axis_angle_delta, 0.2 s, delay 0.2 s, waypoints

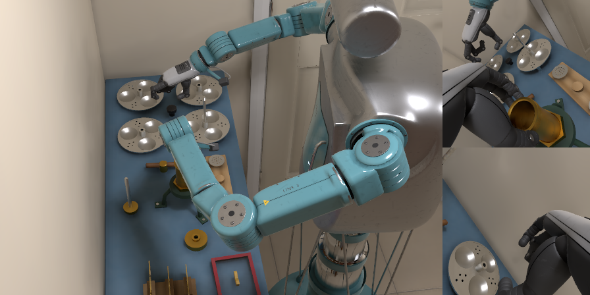R 508 -301 152, 34 -4 -94, 88 35 31, 35, tips 16 12 111, 15 81 112, 6 43 74. L 448 -41 173, 0 1 -100, -12 99 1, 48, tips 16 -14 124, 24 -77 126, 6 -76 126. Base. Camera 344 1093 1386, 0 -70 -72, -100 0 0

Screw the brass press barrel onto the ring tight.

right position: 0.0 0.0 0.0; rotation: 0.16 0.80 -0.58 0.2; thumb: 0.0 0.0 0.0; index: 0.0 0.0 0.0; middle: 0.0 0.0 0.0
left position: 0.0 0.0 0.0; rotation: 0.00 0.00 -1.00 38.4; gripper: 2.9; thumb: 0.0 -2.5 -0.4; index: -0.1 1.2 -0.3; middle: 0.0 1.1 -0.3
base: -0.1 0.0 0.0
